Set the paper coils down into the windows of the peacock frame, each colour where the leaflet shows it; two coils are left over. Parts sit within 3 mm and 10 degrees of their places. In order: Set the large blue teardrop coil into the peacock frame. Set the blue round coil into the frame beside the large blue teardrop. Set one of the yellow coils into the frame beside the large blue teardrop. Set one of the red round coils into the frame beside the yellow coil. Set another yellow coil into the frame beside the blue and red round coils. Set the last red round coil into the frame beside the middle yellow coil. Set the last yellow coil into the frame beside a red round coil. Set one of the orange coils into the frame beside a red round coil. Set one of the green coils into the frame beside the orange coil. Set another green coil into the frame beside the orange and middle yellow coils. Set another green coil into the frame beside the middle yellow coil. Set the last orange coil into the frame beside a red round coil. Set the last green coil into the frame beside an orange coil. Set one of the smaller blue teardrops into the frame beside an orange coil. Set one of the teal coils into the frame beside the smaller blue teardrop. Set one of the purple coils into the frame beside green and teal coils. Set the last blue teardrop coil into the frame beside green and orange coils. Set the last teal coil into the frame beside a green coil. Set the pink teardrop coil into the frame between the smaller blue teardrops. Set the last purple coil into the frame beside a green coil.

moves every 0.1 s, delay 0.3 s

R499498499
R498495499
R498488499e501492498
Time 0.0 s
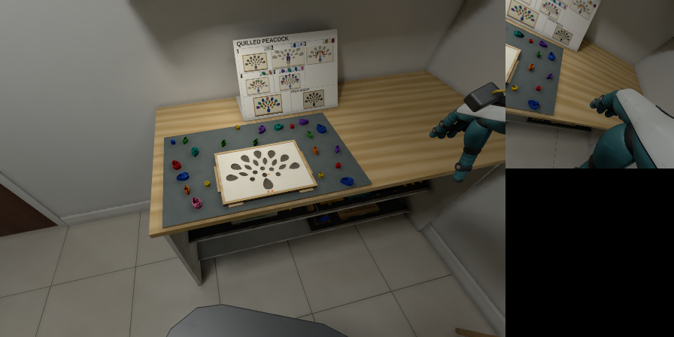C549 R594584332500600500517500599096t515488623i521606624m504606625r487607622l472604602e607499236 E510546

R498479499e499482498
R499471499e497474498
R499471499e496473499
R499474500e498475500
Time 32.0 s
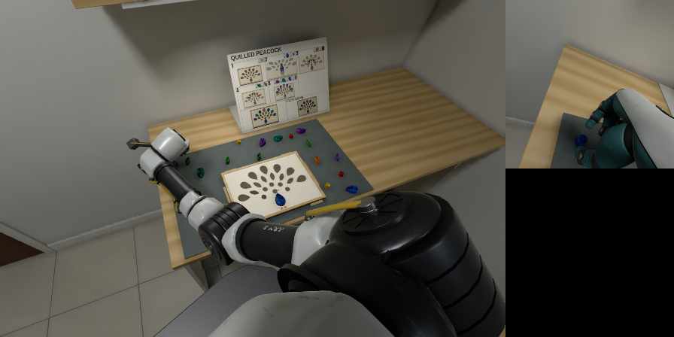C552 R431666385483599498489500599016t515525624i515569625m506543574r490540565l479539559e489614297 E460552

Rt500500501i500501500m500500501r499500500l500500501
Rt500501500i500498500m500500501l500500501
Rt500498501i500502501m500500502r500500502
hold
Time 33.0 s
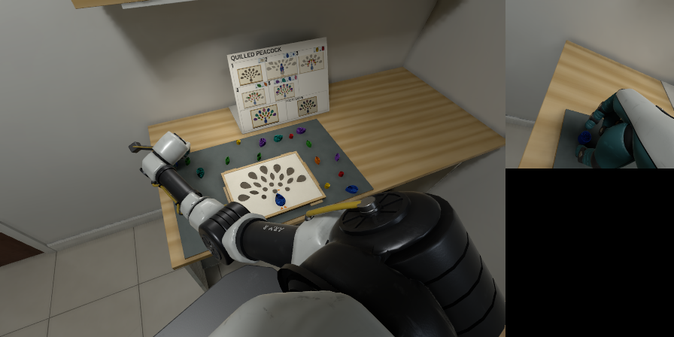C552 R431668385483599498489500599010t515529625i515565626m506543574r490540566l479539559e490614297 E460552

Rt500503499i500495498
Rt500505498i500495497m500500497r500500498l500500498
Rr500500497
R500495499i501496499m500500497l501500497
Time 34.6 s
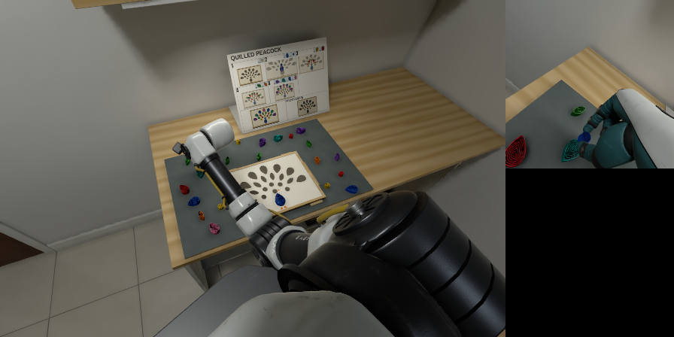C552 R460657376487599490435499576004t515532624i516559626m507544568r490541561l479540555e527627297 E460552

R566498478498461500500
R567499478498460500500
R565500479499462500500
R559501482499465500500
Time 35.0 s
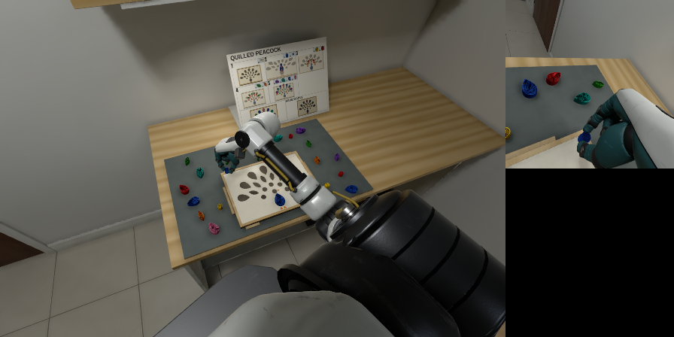C552 R486656367495599485405500531004t515532624i516559626m507544568r490541561l479540555e563615306 E460552

R550503484499471500500
R537506489499478500500
R525512493499486500500
R514515496499492500500
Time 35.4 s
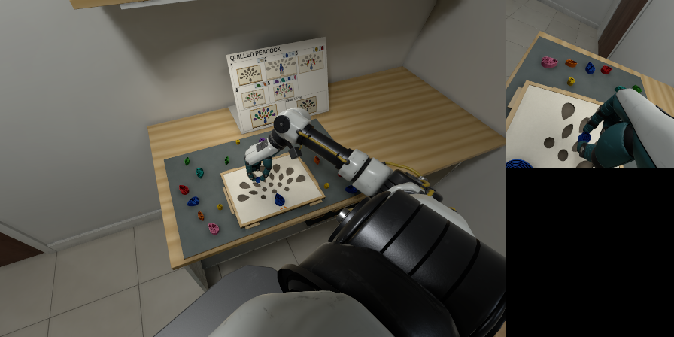C552 R511657359503599484402500481004t515532624i516559626m507544568r490541561l479540555e580598311 E460552

R506515498
R501510499
R499504500500500499500
R499500499t502505499
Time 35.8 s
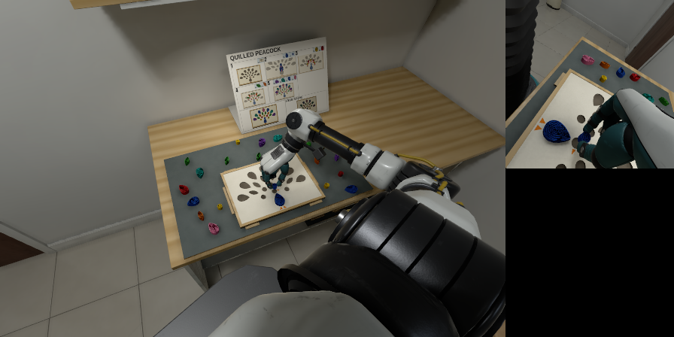C552 R520662356506599484407499464004t515532624i516559626m507544568r490541561l479540555e580599311 E460552

hold
hold
R499499499
R498500499
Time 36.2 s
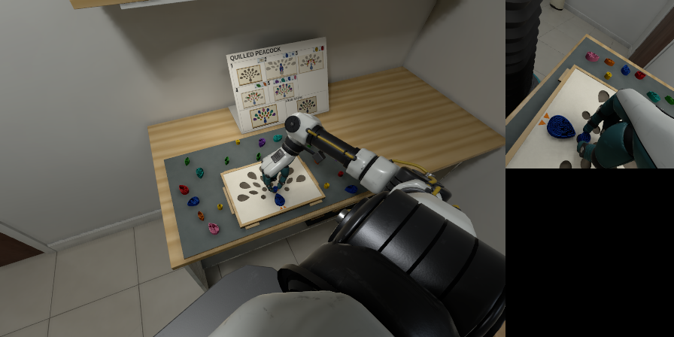C552 R520664356506598484407500464004t515532624i516559626m507544568r490541561l479540555e579601310 E460552

R498501499
R499502500
R499502500
R499503499
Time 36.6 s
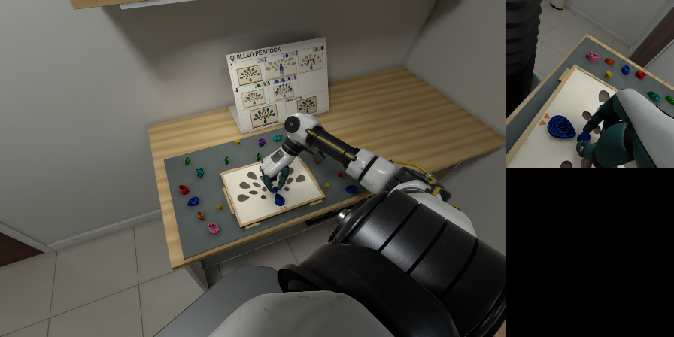C552 R520665356506598484407500464004t516532624i516560626m507544568r490541561l479540555e578601310 E460552

R499503499
hold
hold
hold
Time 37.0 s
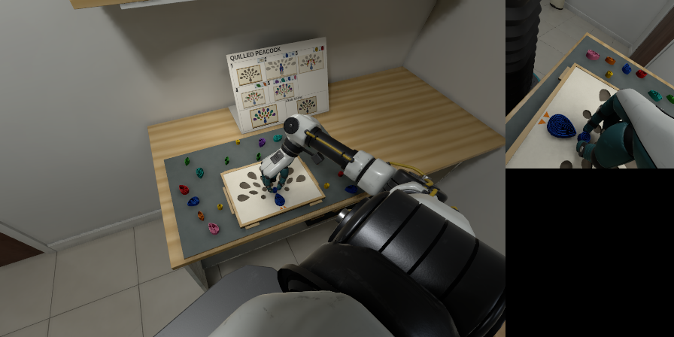C552 R520666356506598484407500464004t516532624i516560626m507544568r490541561l479540555e577603309 E460552

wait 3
Rt500504499
hold
Rt500502499i500498499
Rt501500500i500500501
Rt500498500i500502500
Rt500496500i500505500
Rt500496500
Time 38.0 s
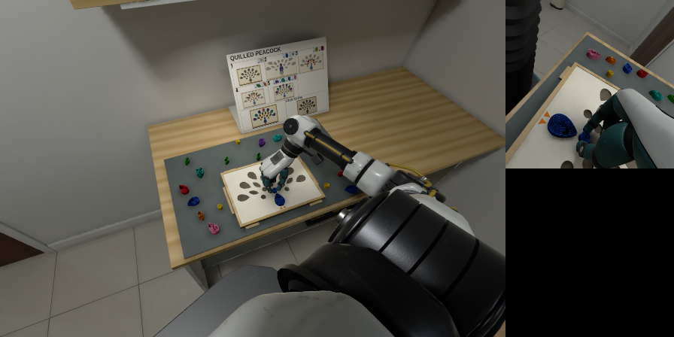C552 R520667357506598484407500464005t516532624i516560626m507544568r490541561l479540555e577603310 E460552

Ri499505500
R499498499t500497500i499504500
Rt500497500
R499495499
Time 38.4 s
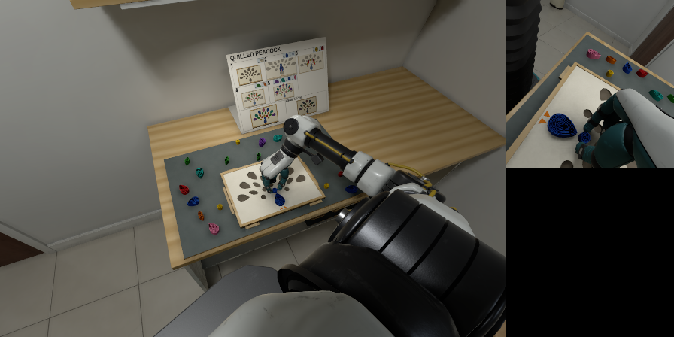C552 R520667357506598484407500464009t516529624i516562626m507544568r490541561l479540555e577603310 E460552

R499489499t500501500m500500502r500500502l500500502
R503483500500499500500t499502500m500499503
R510483501500497500500m500500505r500500503l500500502
R522486503500493500500i500499500m500499503l500500502
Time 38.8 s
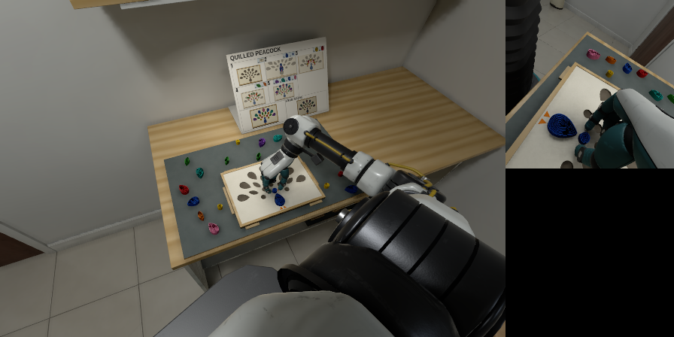C552 R520666356506598484407500464013t516526624i515566626m507544568r490541561l479540555e578601310 E460552

R536490504500488500500m500500502r500500502
R548493506500484500500m500501502r500500502
R556494507500481500500l500499501
R557496507500481500500
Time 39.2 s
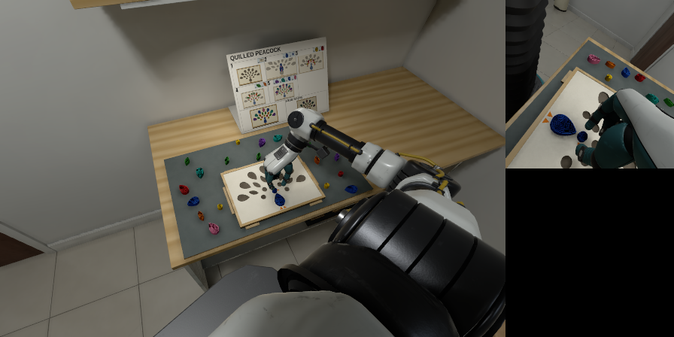C552 R525660357507599484409500458011t515528624i515566626m507543573r490541564l478540558e583593313 E460552

R558497507500481500500
R552500506500482499500l501500501
R544503505500485499500
R531508503500489499500
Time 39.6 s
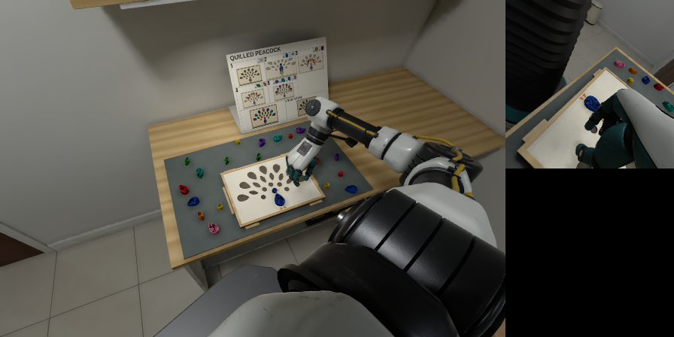C552 R547659361510599487422500437011t515528624i516565626m507544574r491541566l478539559e586586315 E460552

R520513501500493499500
R509513500500496499500
R503508499
hold
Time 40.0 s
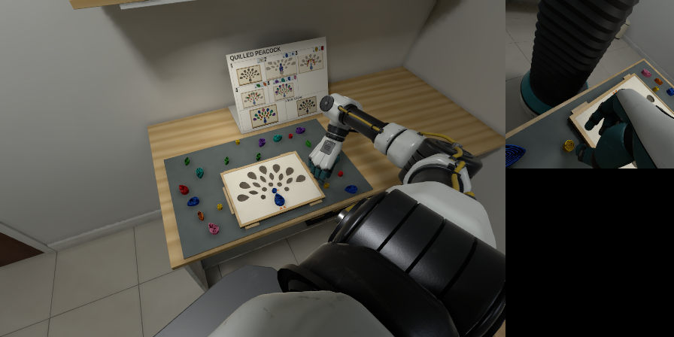C552 R563661363513599489435500424011t515528624i516565626m507544574r491541566l479539560e584589316 E460552

hold
hold
hold
hold
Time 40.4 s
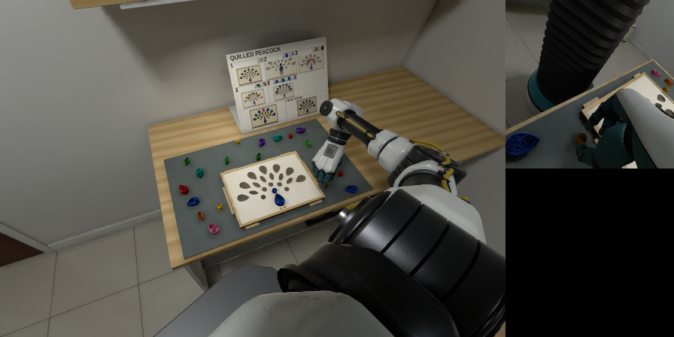C552 R565665363514599489437500422011t515528624i516565626m507544574r491541566l479539560e582591316 E460552

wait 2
R499498498t500498500i500502500
R499500497
R499504498
R499508498
R499507499
R499504499
hold
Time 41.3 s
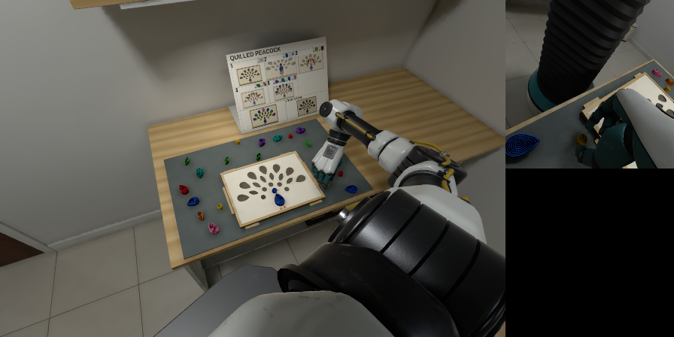C552 R565666363514599489437500422014t515526624i516567626m507544574r491541566l479539560e581593315 E460552

hold
hold
Rt500505500i500494500
hold
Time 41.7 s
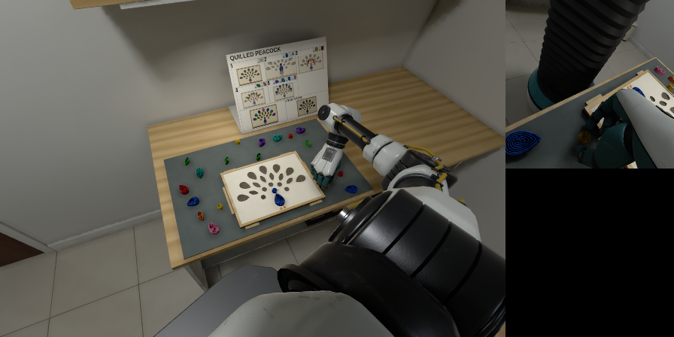C552 R565668363514599489437500422014t515526624i516567626m507544574r491541566l479539560e580594315 E460552

Rt500505500i500494500
Rt500504500i501494500
Rt500504500i501494500
Rt500501500i500498499
Rt500504499i500495498m500500498r500500499l500500499
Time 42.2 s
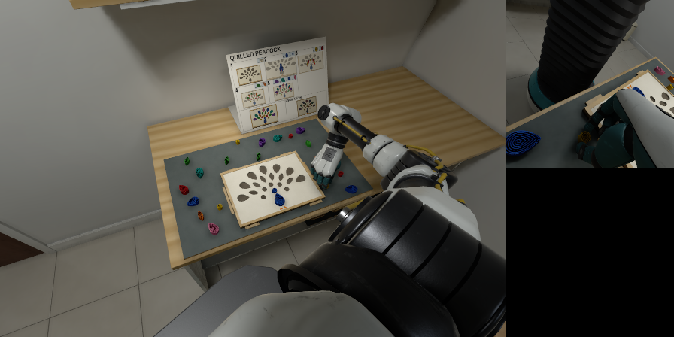C552 R565668363514599489437500422006t515531624i516561626m507544574r491541566l479539560e580594315 E460552

Rm500500497r499500497l500500497
R499497499t501506499i501494499m500500497
R499490498m500500497r500500497
R498482498m500500497r500501498l500500498
